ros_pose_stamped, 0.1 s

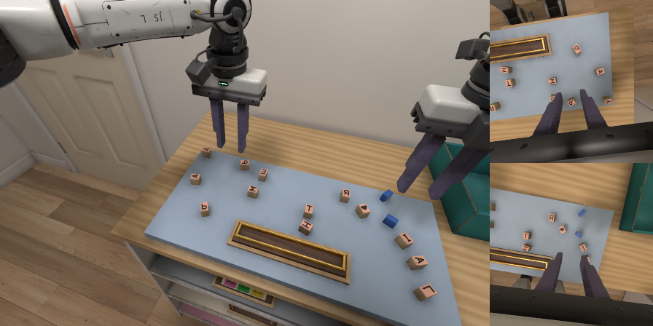R 470 -209 194, 0 1 -100, -7 -100 -1, 38. L 539 141 164, -1 0 -100, 10 100 0, 38. Base. Camera 149 19 511, 69 16 -71, 23 -97 0
right_pose: {position: {x: 0.4696, y: -0.2090, z: 0.1941}, orientation: {x: -0.999, y: 0.037, z: 0.001, w: 0.003}}
right_gripper: {position: 0.0381}
left_pose: {position: {x: 0.5390, y: 0.1411, z: 0.1645}, orientation: {x: -0.049, y: -0.999, z: -0.002, w: 0.003}}
left_gripper: {position: 0.0375}
base: {forward: 0.0000, left: 0.0000, turn_left: 0.000}

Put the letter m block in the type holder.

right_pose: {position: {x: 0.4767, y: -0.2390, z: 0.1611}, orientation: {x: -0.999, y: 0.046, z: 0.000, w: -0.001}}
left_pose: {position: {x: 0.5435, y: 0.1308, z: 0.1545}, orientation: {x: -0.049, y: -0.999, z: -0.001, w: 0.001}}
base: {forward: -0.0001, left: 0.0000, turn_left: 0.000}
